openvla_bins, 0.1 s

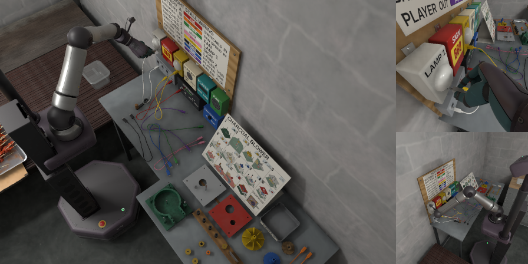R -256 -447 1898, 49 5 87, 62 68 -38, 1, tips 17 35 125, 16 57 126, 6 45 62, -11 43 56, -22 42 51. Base. Camera 1634, 1 -50 -87

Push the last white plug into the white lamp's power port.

129 127 128 127 128 129 1 128 128 128 128 128 128 128 128 128 128 128 128 128 128 128 128 128 128
